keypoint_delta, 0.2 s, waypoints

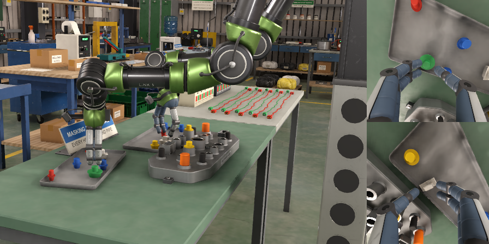R -47 374 1539, -2 100 3, -63 -4 78, 34, tips 0 -26 146, 12 25 147, -12 25 147. L -230 372 1194, 1 100 -5, -15 5 99, 24, tips 0 22 146, 12 -20 147, -12 -20 147. Base. Camera 430, 1 22 98, 100 -3 0

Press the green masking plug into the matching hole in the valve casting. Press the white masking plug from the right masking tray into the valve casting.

R501514502503500495497501502t500500500i500501500m500501500 L500514499501499502501500502t500500500i500500500m500500500 B500500500
